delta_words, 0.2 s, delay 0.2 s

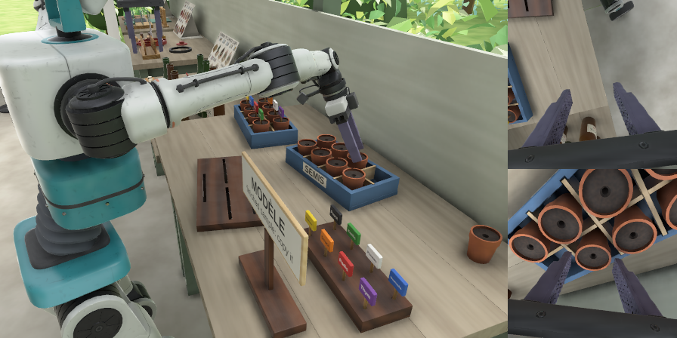R 273 474 943, 40 91 -12, 30 0 95, 65. L -327 240 1201, 0 100 0, -98 0 -22, 65. Base. Camera 563, -1 49 87, 100 2 0

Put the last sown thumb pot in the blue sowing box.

R right 34 up 27 near 61 ccw 3 open 14 L right 0 B500500500
